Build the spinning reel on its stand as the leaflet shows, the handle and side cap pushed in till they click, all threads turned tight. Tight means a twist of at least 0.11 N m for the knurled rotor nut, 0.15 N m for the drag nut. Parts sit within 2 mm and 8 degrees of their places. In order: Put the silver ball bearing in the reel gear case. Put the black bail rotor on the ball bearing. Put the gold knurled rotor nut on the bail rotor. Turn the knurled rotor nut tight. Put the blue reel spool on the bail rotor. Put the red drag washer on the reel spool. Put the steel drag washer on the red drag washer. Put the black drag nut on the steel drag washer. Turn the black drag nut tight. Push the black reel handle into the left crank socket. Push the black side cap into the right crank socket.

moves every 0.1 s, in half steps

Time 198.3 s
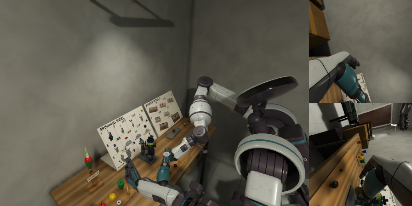C525 R518684438440569541437491423018t521532653i523585655m509555593e594602539 L491605354486488598597476511119t521514652i530370654m506370654e565714293

R575536501511484486500e516482505
R557536501509488489500
R536532499505492492500
R519526500
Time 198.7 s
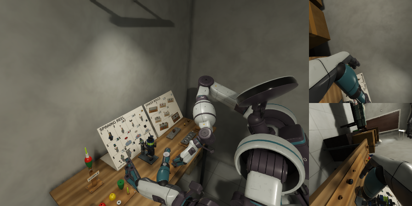C525 R528690438441570540443499418018t521531653i523585655m509555593e596601540 L491605354486488598597476511119t521514652i530370654m506370654e565714293

R504518500
hold
hold
hold
hold
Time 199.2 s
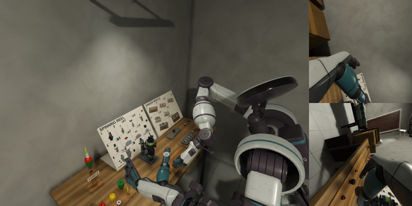C525 R529692438442571540443500418018t521531653i523585655m509555593e596603541 L491605354486488598597476511119t521514652i530370654m506370654e565714293

hold
R500504500
R500510500
R500520500
R500524500
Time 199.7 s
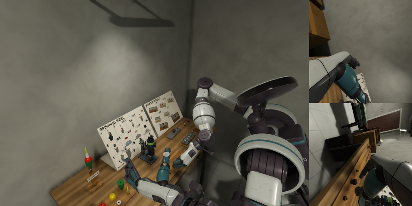C525 R529695438442571540443500418018t521531653i523585655m509555593e595605541 L491605354486488598597476511119t521514652i530370654m506370654e565714293

R500526500e490518494
R500524500e492516497
R500518500
R500510500
